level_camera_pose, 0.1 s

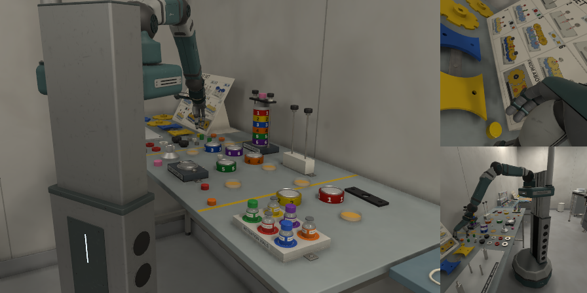R -94 382 1736, 0 100 0, 21 0 98, 40, tips 15 20 125, 24 75 126, 6 74 125. Base. Camera 444, 0 27 96, 100 -1 0
R476596684500600500521500598040t500500500i500500500m500500500 B500500500

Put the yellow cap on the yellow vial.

R476596684500600500522500598035t500501499i500498500m501499500
